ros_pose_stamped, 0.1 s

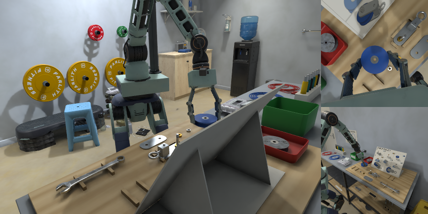R 524 148 100, 33 -6 -94, -17 -99 0, 89. Base. Camera 1168 -242 424, -89 29 -35, 32 95 -4
pose: {position: {x: 0.5236, y: 0.1484, z: 0.0998}, orientation: {x: 0.981, y: -0.085, z: 0.172, w: 0.014}}
gripper: {position: 0.0893}
base: {forward: 0.0000, left: 0.0000, turn_left: 0.000}

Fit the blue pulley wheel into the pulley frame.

pose: {position: {x: 0.5365, y: 0.0954, z: 0.1077}, orientation: {x: 0.978, y: -0.120, z: 0.172, w: 0.021}}
gripper: {position: 0.0795}
base: {forward: 0.0001, left: -0.0001, turn_left: 0.000}
